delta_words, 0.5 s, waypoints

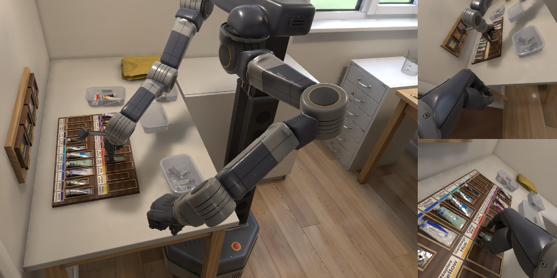R -275 771 826, -11 99 -4, -33 0 94, 11, tips 15 28 124, 15 65 125, 6 44 74, -10 41 66, -21 39 60. L -30 651 461, 0 100 0, 74 0 -67, 0, tips 14 -39 125, 18 -50 125, 7 -43 73, -10 -41 65, -21 -39 59. Base. Camera 804, 6 63 78, 100 -9 0

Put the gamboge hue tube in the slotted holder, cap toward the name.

R left 3 up 41 away 6 ccw 3 close 1t500500500i500500500m500500500r500500500l500500500 L right 0 open 1t500496499i499498500m500500500r500500500l500500500
